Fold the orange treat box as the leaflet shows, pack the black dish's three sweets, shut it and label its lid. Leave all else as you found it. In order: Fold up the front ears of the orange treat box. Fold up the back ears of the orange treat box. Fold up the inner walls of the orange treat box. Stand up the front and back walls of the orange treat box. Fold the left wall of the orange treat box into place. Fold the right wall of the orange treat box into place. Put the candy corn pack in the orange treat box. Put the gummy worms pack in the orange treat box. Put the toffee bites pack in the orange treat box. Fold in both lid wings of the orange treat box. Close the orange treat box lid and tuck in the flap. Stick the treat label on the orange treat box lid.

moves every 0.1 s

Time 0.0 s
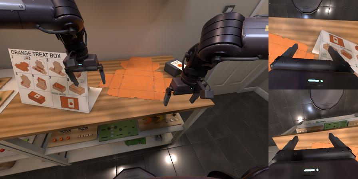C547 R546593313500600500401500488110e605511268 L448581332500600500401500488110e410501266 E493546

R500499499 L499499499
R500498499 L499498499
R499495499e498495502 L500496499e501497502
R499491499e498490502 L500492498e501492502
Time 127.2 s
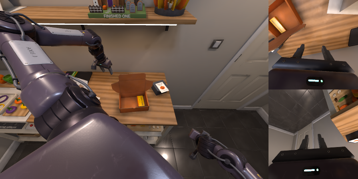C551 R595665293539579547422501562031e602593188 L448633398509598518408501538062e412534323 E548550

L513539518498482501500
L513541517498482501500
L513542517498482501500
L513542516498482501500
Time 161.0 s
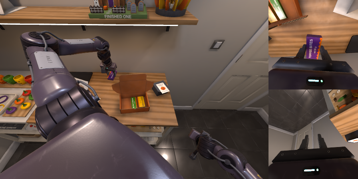C551 R595665293539579547422501562031e602593188 L451643402504598519403500524049e416543329 E548550

L489458472502519499500e494439474
L489462468502519499500e494451471
L492471462502519499500
L498486453501518500500
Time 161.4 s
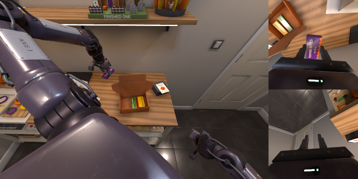C551 R595665293539579547422501562031e601593188 L447628391511597520412500547049e412519315 E548550

L504498447500517500500
R501500499 L508505446499517500500
L511510450499514500500
L516516459
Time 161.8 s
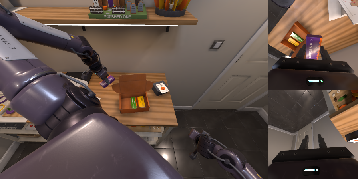C551 R595665293539579547422501562031e602593188 L449628370516597517427500568049e410511305 E548550

L520519470499497500500
L522522480498488501500
L525524488498483501500
L527525492498482500500
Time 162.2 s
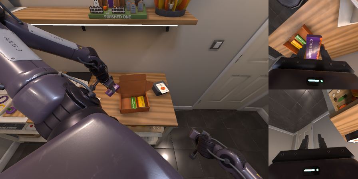C551 R595665294539579547422501562031e602593188 L458638358513598516421501562049e410518311 E548550

L528525493499481500500
L528525492499481501500
L527525493498481501500
L526526494498481500500
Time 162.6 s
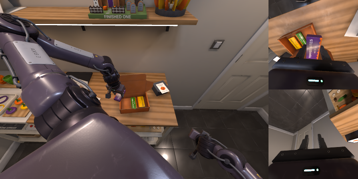C551 R595665293539579547422501562031e602593188 L470649355508598517407501537049e412536323 E548550

L523527498499481500500
L518527504499481501500
L513528511498481501500
L509528517498481501500
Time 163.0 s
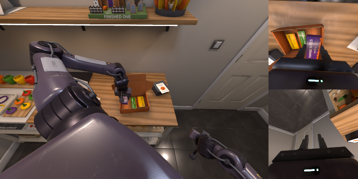C551 R595665293539579547422501562031e601593188 L480663357501599515400501505049e416557330 E548550

L504524517499484500500
L501512509500492500500
hold
L500498498501500500500
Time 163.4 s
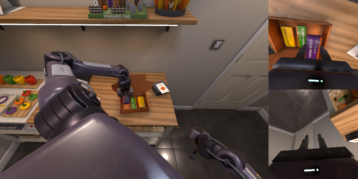C551 R595665293539579547422501562031e601593187 L481670362499599513400500490049e420565331 E548550

L500498498
L499506500
L499523503
L499537504
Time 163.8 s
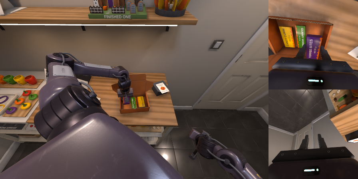C551 R595665293539579547422501562031e601593188 L481675363499599514401500490049e421568332 E548550

L498541504
L498536503
L499524500
L499513498501500500510
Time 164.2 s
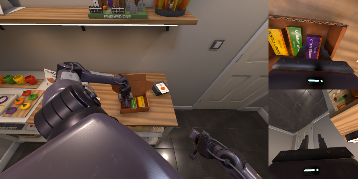C551 R595665293539579547422501562031e601593187 L480690364499599513400500490049e424578331 E548550

L500505498501500500508
hold
hold
hold
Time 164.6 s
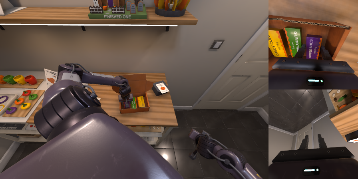C551 R595665293539579547422501562031e601593188 L481692365499599514400500490059e425579331 E548550

hold
hold
hold
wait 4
L501499500
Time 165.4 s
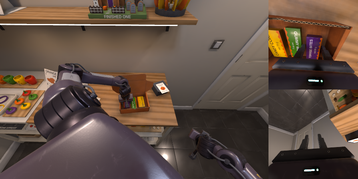C551 R595665293539579547422501562031e601593188 L480692365499599514401500490057e425579331 E548550

hold
hold
hold
R500499498 L500477497
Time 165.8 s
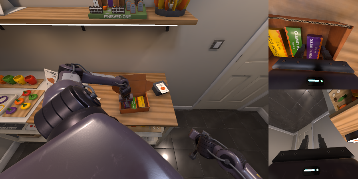C551 R595665293539579547422501562031e601593188 L481691365499599514401500490057e425579331 E548550

R500499497 L500455495
R501498495 L500447494
R501498494500500500533 L502450492500501500508
R503497491500499500500 L509458491501504499500
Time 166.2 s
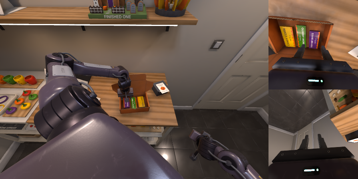C551 R595665292539579547422501562031e602593187 L481672363499599515400500491057e420567331 E548550

R504496488500497500500 L517468489502508499500
R506494484500496500500 L524480487504512498500
R507492480500495501500 L529490487505515497500
R508491477500495501500 L532495486506517496500
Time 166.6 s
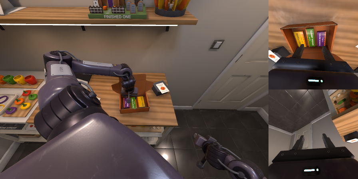C551 R598662285535580549418501557064e603589179 L493662358507598521401504511065e420565332 E548550

R509491476500495500500 L533496485506517496500
R509491475500494500500 L532496484506516497500
R508491475500494500500e502481475 L532496484506516497500
R509491475500495501500 L533496484506517496500
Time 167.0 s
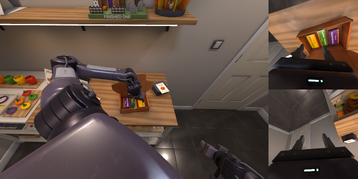C551 R602658274530580552413501550064e604581167 L507661352518595526407507536065e423571333 E548550

R509491476500495501500 L533496485506517496500
R508492475499495500500 L532496485506516496500
R508492477500495500500 L530495485506515496500
R505494486 L519497491503509498500
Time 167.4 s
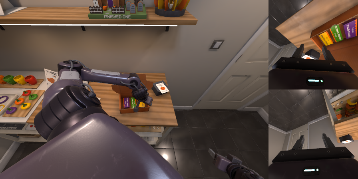C551 R605655265526580554410500544064e602574156 L520659346528592529417508556065e426576333 E548550

R501498495500499500500 L506499497501503499500
hold
hold
hold
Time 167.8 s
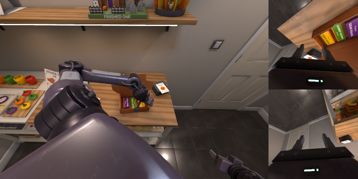C551 R605655264526580554410500543064e602573155 L521659346530591529419508558065e427577333 E548550

hold
L499499498
hold
hold
hold
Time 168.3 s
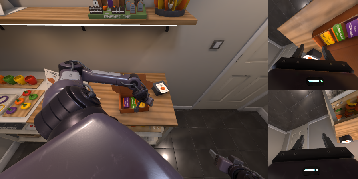C551 R605655265526580554410500543064e602573155 L521659346530591529419508558065e426577333 E548550

R499499499 B500500502
B502499509
B504499520
B507498530
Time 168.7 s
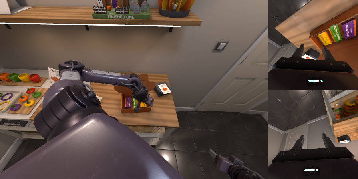C551 R605655265526580554410500543064e601573154 L521659346530591529419508558065e428577334 E548550

B509498539
L499500500 B510497548
B512497556
B513497563
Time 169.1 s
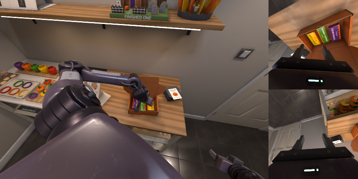C551 R605655265526580554410500543064e602573155 L521659346530591529419508558065e426577333 E548550

B515497569
B515496573
B516496576
B517496578
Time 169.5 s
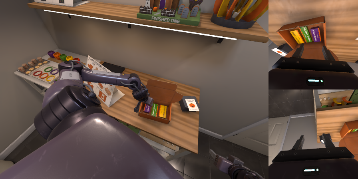C551 R605655265526580554410500543064e599573151 L521659346530591529419508558065e429577334 E548550

B517496579
B516496578
B516496576
B516496572
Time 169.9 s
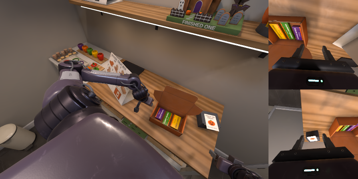C551 R605655264526580554410500543064e602573155 L521659345530591529419508558065e426577333 E548550

B514496568
B513497562
B512497555
B510497547
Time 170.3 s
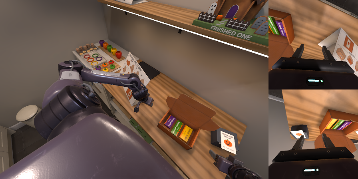C551 R605655264526580554410500543064e600573152 L521659345530591529419508558065e428577334 E548550

B507498538
B506499528
B504499518
B502499509
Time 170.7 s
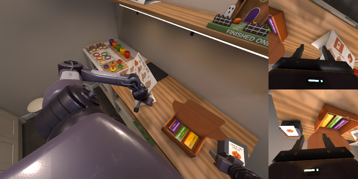C551 R605655264526580554410500543064e602573154 L521659345530591529419508558065e426577333 E548550

hold
hold
hold
hold
hold
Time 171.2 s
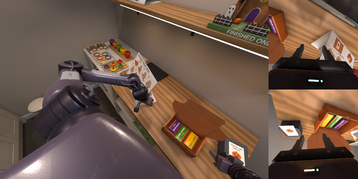C551 R605655264526580554410500543064e602573155 L521659346530591529419508558065e426577333 E548550

E494501
E475503
E443507
E410511
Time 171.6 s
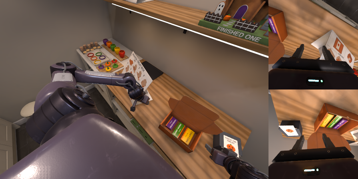C551 R601654275521580556406500534064e608573165 L510659347527591531414508550065e417577326 E543551

E385514
E374516
E379515
E400513
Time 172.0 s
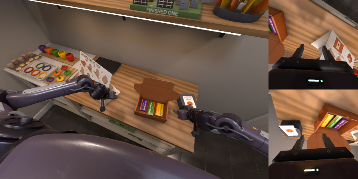C555 R571653316494580559400500490064e624572220 L457658342511591540401508508065e382575282 E517554

E433508
hold
hold
hold
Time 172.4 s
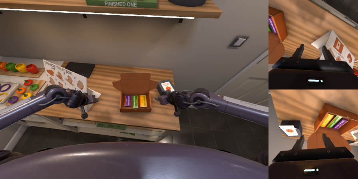C557 R542652334478580555407500462064e621571257 L426657326499591541403508479065e371575247 E500556

hold
hold
hold
L514497505503507501500
L528494510506514502500
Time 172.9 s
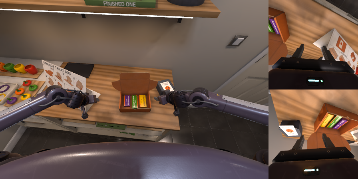C557 R541652334477580555408500461064e621571258 L427657326500590543402508483065e371575247 E500556

R500500500 L534493512506516502500
R500499501 L534493513506517502500
R500499501 L534494513507517502500
R500499501 L533494512507516502500
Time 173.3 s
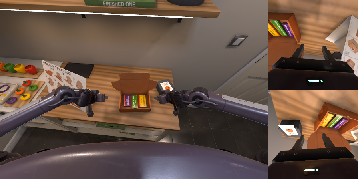C557 R541652334477580555408500461064e621571259 L442654332509586550401505509065e374581250 E500556

R500499502 L531494512507516502500
R500499504 L529494514507516502500
R499499511 L525495520505514501500
R497498521 L520495525504510501500
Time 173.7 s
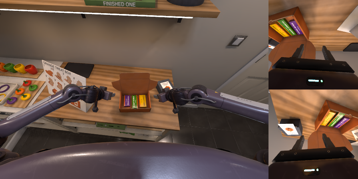C557 R541652338477580555408500461064e620572261 L455652340519581555405501532065e379587256 E500556

R496497534 L512497530503505501500
R496497541 L505499529501502500500e514507520
R497497527 L501499518e508502514
R499497508
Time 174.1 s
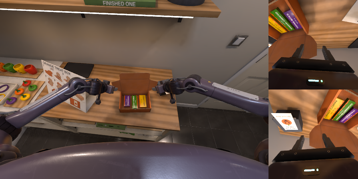C557 R540651351477580555408500461064e615574267 L458651350521580555407500536065e384589261 E500556

hold
hold
hold
hold
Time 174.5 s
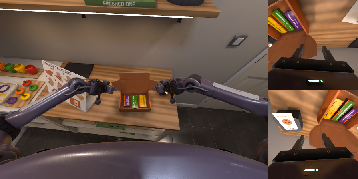C557 R540651352477580555408500461064e615574269 L458651351521580556407499536065e383589262 E500556

R499501501 L500500502
R499501501 L500500502
hold
hold
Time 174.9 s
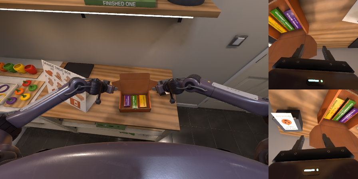C557 R539651352477580555408500461064e614574268 L458651351521580556407500536065e384590262 E500556

hold
hold
Le504506499
Le508516493
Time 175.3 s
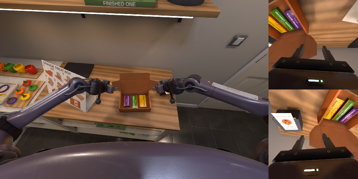C557 R540651352477580555408500461064e614574269 L458651351521580556407500536065e384590262 E500556

Le513524488
Le516527486
Le519527486
Le522528486
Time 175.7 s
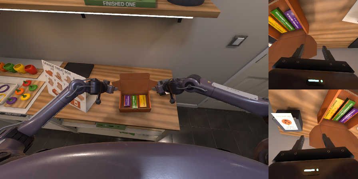C557 R540651352477580555408500461064e614575269 L458651351521580556407500536065e390601255 E500556

Le525528486
Le527527486
Le530525486
Le533523486
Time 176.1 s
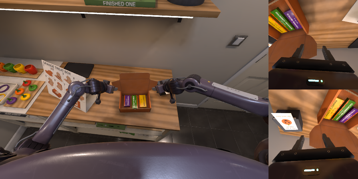C557 R540651352477580555408500461064e614574269 L458651351521580556407500536065e401613248 E500556

Le535522487
Le537520488
Le538517490
Le539513490
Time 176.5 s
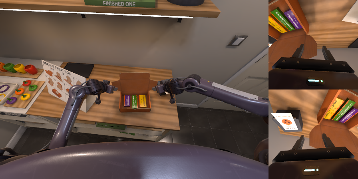C557 R539651352477580555408500461064e614574269 L458651351522580556407500536065e417622242 E500556

Le537510492
Le524506496
hold
hold
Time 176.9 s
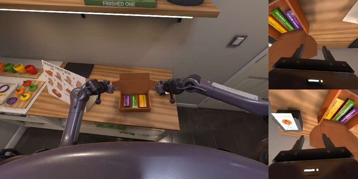C557 R539651352477580555408500461064e614575269 L458651351521580556407500536065e427625239 E500556

hold
Re498504500
Re497513495 L499499499500500500500
Re496521491
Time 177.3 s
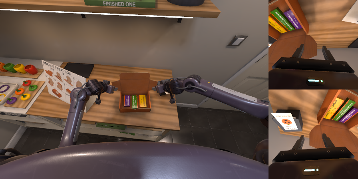C557 R539651352477580555408500461064e614577267 L458651351521580556407500536065e427625239 E500556

Re495524489
Re493524489
Re492524489
Re490525489
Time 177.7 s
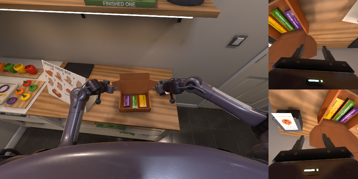C557 R539651352477580555408500461064e612587262 L458651351521580556407499536065e427625239 E500556

Re488525488
Re486526488
Re484527488 L500500498
Re481527487
